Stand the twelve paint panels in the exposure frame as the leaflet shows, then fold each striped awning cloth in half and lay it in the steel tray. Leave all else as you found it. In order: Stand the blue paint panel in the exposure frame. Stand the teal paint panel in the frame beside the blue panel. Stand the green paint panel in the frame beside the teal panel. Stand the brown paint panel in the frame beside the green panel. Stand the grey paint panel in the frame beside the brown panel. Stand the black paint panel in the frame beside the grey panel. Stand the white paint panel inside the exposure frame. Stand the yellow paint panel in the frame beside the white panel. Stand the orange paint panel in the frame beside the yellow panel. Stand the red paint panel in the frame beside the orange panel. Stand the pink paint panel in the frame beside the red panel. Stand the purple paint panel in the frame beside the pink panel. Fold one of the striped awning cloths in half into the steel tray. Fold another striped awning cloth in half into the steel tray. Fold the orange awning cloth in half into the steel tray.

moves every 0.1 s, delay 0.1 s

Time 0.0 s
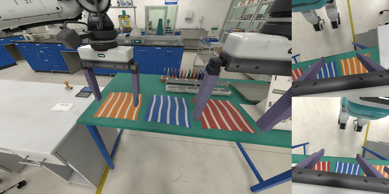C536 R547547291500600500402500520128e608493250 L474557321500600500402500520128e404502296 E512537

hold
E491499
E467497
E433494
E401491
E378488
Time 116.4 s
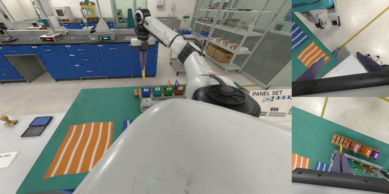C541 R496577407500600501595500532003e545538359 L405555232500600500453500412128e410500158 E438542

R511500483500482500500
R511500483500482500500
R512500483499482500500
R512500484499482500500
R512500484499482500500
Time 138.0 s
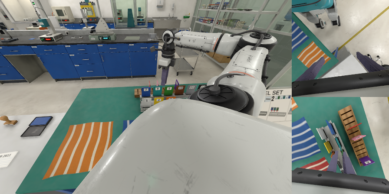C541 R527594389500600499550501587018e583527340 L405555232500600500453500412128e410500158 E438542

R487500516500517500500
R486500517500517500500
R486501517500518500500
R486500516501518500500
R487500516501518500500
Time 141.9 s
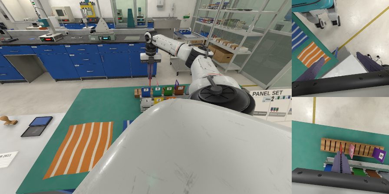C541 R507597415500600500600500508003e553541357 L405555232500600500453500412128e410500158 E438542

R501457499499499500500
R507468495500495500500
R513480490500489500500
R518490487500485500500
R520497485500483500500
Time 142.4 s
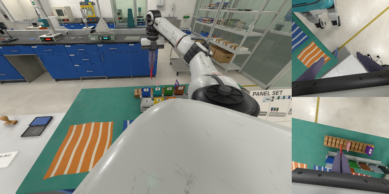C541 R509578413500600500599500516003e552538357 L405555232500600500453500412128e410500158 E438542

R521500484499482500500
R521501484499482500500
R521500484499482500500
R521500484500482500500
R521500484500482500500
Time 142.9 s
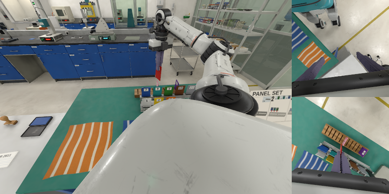C541 R521577404500600500587500548003e568535351 L405555232500600500453500412128e410500158 E438542

R521500484499482500500e522496486
R521499484499482500500
R521499485500483500500
R521500485500483500500
R521500484499482500500
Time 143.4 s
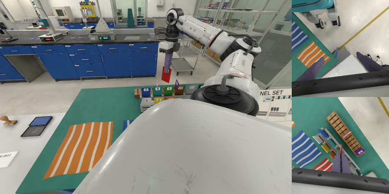C541 R532577396500600500566500575003e581531342 L405555232500600500453500412128e410500158 E438542

R521500484499482500500e519489480
R521500485500482500500e518486479
R521499485500482500500e517484477
R521499484500482500500e515490479
R521499484500482500500
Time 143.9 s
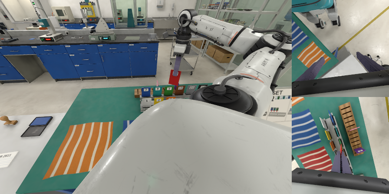C541 R544577387500600500536500593003e591525331 L405555232500600500453500412128e410500158 E438542

R521500484499482500500
R521500484499483500500e512494479
R520501485500483499500e511490477
R517509487500485499500e510494479
R514519490499488500500
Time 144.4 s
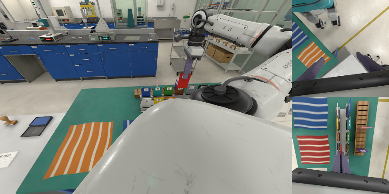C541 R556577378500600500503500600003e599522318 L405555232500600500453500412128e410500158 E438542

R508531495
R502540499500498500500
R500544500
R500542500e501511502
R500534500e500509503
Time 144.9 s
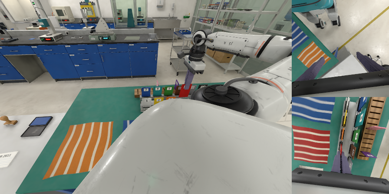C541 R559595376500600499492501600003e602524314 L405555232500600500453500412128e410500158 E438542

R500524500e500505502
R500512500
hold
R500500500
hold
hold
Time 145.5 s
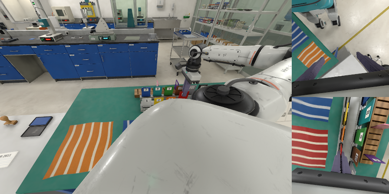C541 R559607376500600500492500600003e602527315 L405555232500600500453500412128e410500158 E438542

R500502500
R499504500
R499505500
R500505500
R500504500
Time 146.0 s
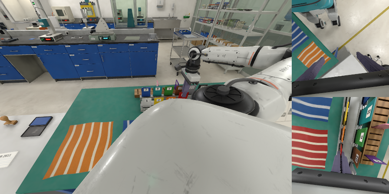C541 R559609376500600500492500600003e601527315 L405555232500600500453500412128e410500158 E438542

R500504500
R500505500
R500505500
R500505500
R500504500
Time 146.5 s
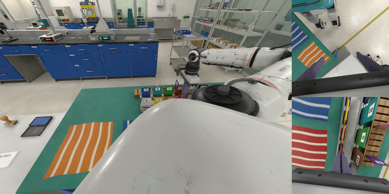C541 R559611376500600500492500600003e601527316 L405555232500600500453500412128e410500158 E438542

R500504500
R500505500
R500505500
R500505500
R500505500
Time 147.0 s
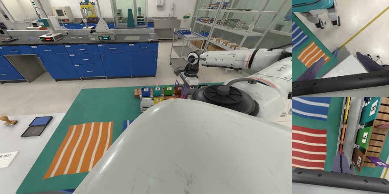C541 R559614376500600500492500600003e601527316 L405555232500600500453500412128e410500158 E438542

R500505500
R500505500
R500504500
R500504500
R500505500
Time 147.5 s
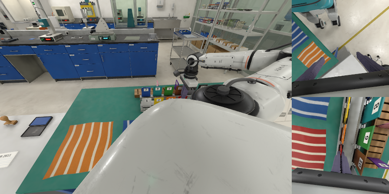C541 R559617376500600500492500600003e601528317 L405555232500600500453500412128e410500158 E438542

hold
R500500500
hold
hold
hold
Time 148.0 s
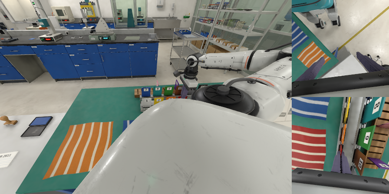C541 R559617376500600500492500600003e601528317 L405555232500600500453500412128e410500158 E438542

hold
hold
hold
R500500500500500500515
hold
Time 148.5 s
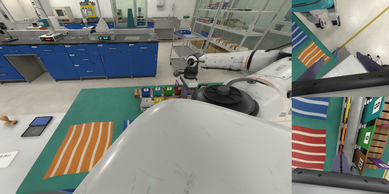C541 R559617376500600500492500600003e601528317 L405555232500600500453500412128e410500158 E438542

hold
hold
hold
hold
R500499500
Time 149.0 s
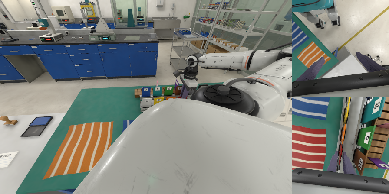C541 R559617376500600500492500600018e601528317 L405555232500600500453500412128e410500158 E438542

R500492500
R500484500
R500475500
R500469500
R500467499
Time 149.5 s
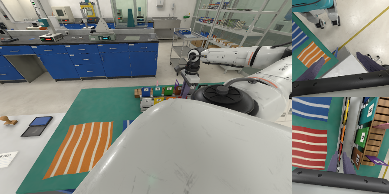C541 R559607376500600500492500600018e601525315 L405555232500600500453500412128e410500158 E438542

R500469500e502497495
R500474500e502499496
R500481500
R500490500500500500500
R500497500
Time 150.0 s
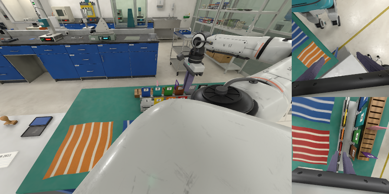C541 R559595376500600500492500600018e602524314 L405555232500600500453500412128e410500158 E438542

hold
hold
R496500505500505500500
R492500509500510500500
R488500513500514500500
R486501515500517500500
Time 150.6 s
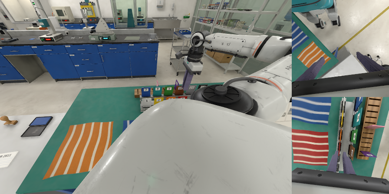C541 R557594378500600500499500600018e600523316 L405555232500600500453500412128e410500158 E438542

R485500516500518500500
R485500516501518500500
R485500516501518500500e490505517
R485500516500518500500
R485500517500518501500
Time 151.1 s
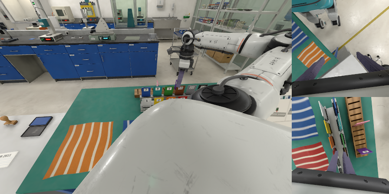C541 R549594386500600500532500595018e595524326 L405555232500600500453500412128e410500158 E438542

R485500516500518500500
R485500516500518500500
R485500516501518500500
R485500516501518500500
R485500516500518500500
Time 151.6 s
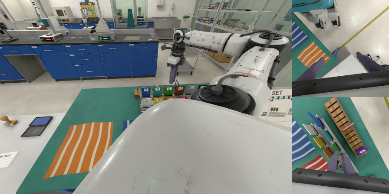C541 R541595395500600500563500578018e587526336 L405555232500600500453500412128e410500158 E438542

R485500517500518500500
R486501516501518500500
R485500516501517500500
R485500516500517500500
R485500516500518500500
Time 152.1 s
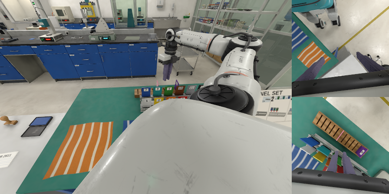C541 R533595404500600500586500552018e578530344 L405555232500600500453500412128e410500158 E438542

R486500517501518500500
R486500516501518500500
R486502516500517500500
R487509514500515500500
R489517512501513500500
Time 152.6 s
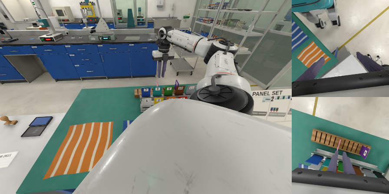C541 R525595413500600500598500520018e567535351 L405555232500600500453500412128e410500158 E438542

R494521507501508499500
R498522502
R500521500
R500519500
R500519500
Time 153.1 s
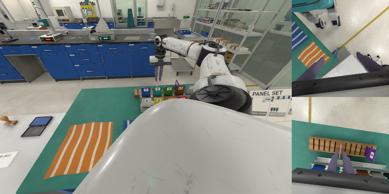C541 R522606416501600500600499507018e563538353 L405555232500600500453500412128e410500158 E438542

R500519500
R500519500
R500517500
R500510500
hold
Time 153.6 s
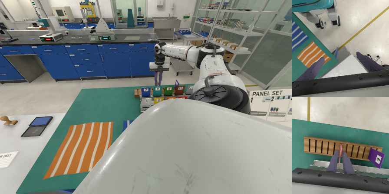C541 R522616416501600500600499508018e562539354 L405555232500600500453500412128e410500158 E438542

hold
R500500500500500500482
hold
hold
hold
hold
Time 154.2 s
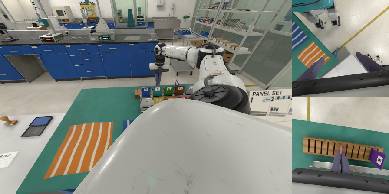C541 R522617416500600500600500508003e562539354 L405555232500600500453500412128e410500158 E438542

hold
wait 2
R500488500
R500475500
R500464500500500501500
R500459500
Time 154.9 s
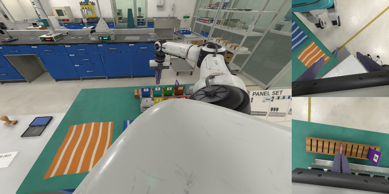C541 R522610416500600500600500508003e563538353 L405555232500600500453500412128e410500158 E438542

R500456500
R500455500
R500455500
R501457499499498500500
R507468494499494500500
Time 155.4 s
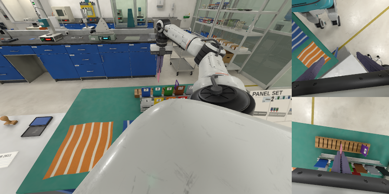C541 R522585416499600500600501508003e561537354 L405555232500600500453500412128e410500158 E438542

R514481490500489500500
R520491487500485500500
R522497485500483500500
R522500485500482500500e527494487
R522500485500482500500
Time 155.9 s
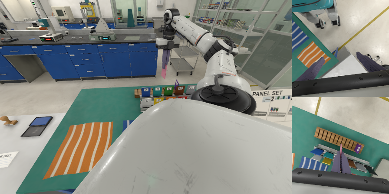C541 R531577410500600500594500533003e569534351 L405555232500600500453500412128e410500158 E438542

R522500484499482500500
R523500483499482500500
R522500484499482500500
R522500485500482500500
R523500485500482500500e520489480
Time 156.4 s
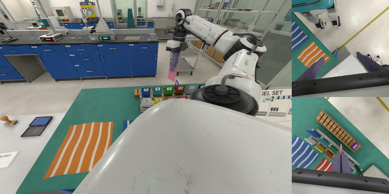C541 R543578401500600500578500563003e582530342 L405555232500600500453500412128e410500158 E438542

R523499485500482500500e519488479
R523499484499482500500e517488479
R522500484499483500500e516488478
R522499485500483500500
R522499485500482500500
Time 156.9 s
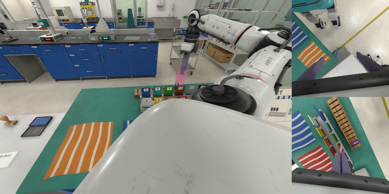C541 R556577393500600500552500585003e592524330 L405555232500600500453500412128e410500158 E438542

R523500484500482500500
R523500485500482500500
R523499485499482500500
R522499484499482500500
R522500484500482499500
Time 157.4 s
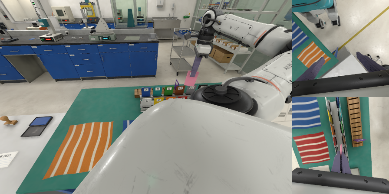C541 R568577384500600500520501598003e599523318 L405555232500600500453500412128e410500158 E438542

R522501485500483499500
R519509487500485500500e508508484
R515519490499488500500
R508531495500493500500
R503540499
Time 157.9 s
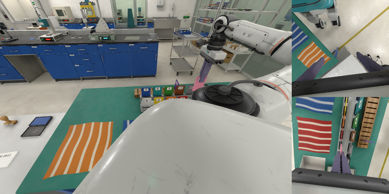C541 R578583377500600500492500600003e604526308 L405555232500600500453500412128e410500158 E438542

R500544500
R500542500e501513501
R500534500e501514501
R499524500
R500513500
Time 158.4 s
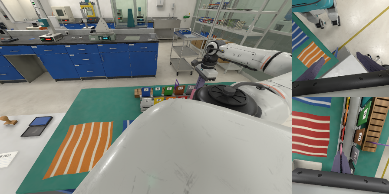C541 R579605377500600500491500600003e605532307 L405555232500600500453500412128e410500158 E438542

hold
hold
hold
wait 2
R499502500
R499504500500501500500
